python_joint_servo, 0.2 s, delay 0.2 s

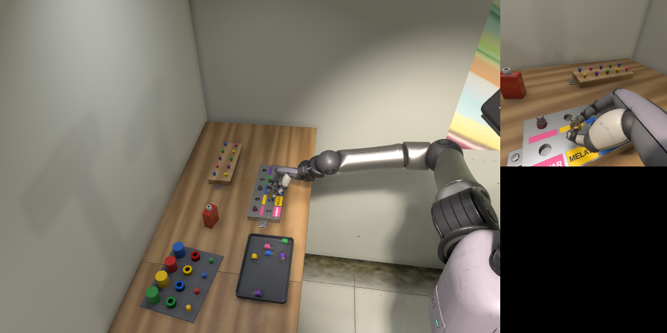R joints 138 106 32 105 -118 -28 75, 497 -406 51, 50 50 -71, 71 -70 0, 4, tips 13 28 105, 13 52 106, 5 37 57, -8 35 51. Torso joints 757. Base. Camera 360 412 889, 18 -73 -66, -98 -18 -6
arm.servo_j([2.404, 1.852, 0.555, 1.826, -2.067, -0.481, 1.313])
arm.gripper.move(0.004)
arm.move_thumb(0.013, 0.028, 0.105)
arm.move_index(0.013, 0.052, 0.106)
arm.move_middle(0.005, 0.037, 0.057)
arm.move_ring(-0.008, 0.035, 0.051)
torso.move(0.757)
base.move(0.000, 0.000, 0.000)

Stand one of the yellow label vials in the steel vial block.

arm.servo_j([2.404, 1.853, 0.546, 1.820, -2.064, -0.466, 1.312])
arm.gripper.move(0.000)
arm.move_thumb(0.013, 0.032, 0.103)
arm.move_index(0.013, 0.047, 0.105)
